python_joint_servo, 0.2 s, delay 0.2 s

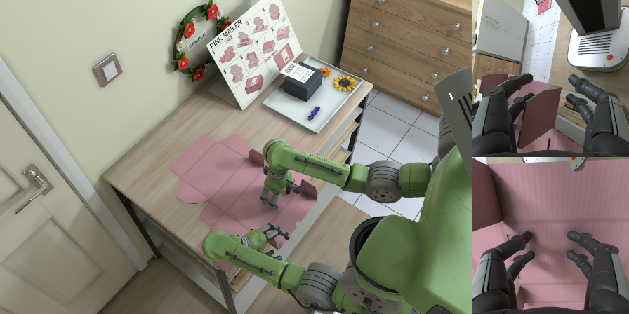R joints -22 -9 57 54 45 -127 -23, 480 -34 17, 1 0 -100, -1 100 0, 55, tips 19 -36 147, 18 35 146, -18 35 146, -18 -36 146. L joints 11 -22 74 32 100 -150 -32, 372 109 20, -36 -65 -67, -15 75 -64, 56, tips 18 36 147, 18 -36 147, -18 -35 147, -18 36 147. Torso joints 724. Base. Camera 71 533 1265, 41 -40 -82, -77 -63 -8
right.servo_j([-0.387, -0.154, 1.001, 0.936, 0.790, -2.221, -0.402])
right.gripper.move(0.055)
right.move_thumb(0.019, -0.036, 0.147)
right.move_index(0.018, 0.035, 0.146)
right.move_middle(-0.018, 0.035, 0.146)
right.move_ring(-0.018, -0.036, 0.146)
left.servo_j([0.186, -0.385, 1.289, 0.559, 1.751, -2.625, -0.553])
left.gripper.move(0.056)
left.move_thumb(0.018, 0.036, 0.147)
left.move_index(0.018, -0.036, 0.147)
left.move_middle(-0.018, -0.035, 0.147)
left.move_ring(-0.018, 0.036, 0.147)
torso.move(0.724)
base.move(0.000, 0.000, 0.000)

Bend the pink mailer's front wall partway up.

right.servo_j([-0.382, -0.147, 0.980, 0.928, 0.783, -2.203, -0.416])
right.gripper.move(0.058)
right.move_thumb(0.018, -0.035, 0.147)
right.move_index(0.018, 0.037, 0.147)
right.move_middle(-0.018, 0.036, 0.147)
right.move_ring(-0.018, -0.040, 0.147)
left.servo_j([0.110, -0.445, 1.339, 0.613, 1.734, -2.555, -0.521])
left.move_thumb(0.018, 0.035, 0.147)
left.move_middle(-0.018, -0.036, 0.147)
torso.move(0.723)
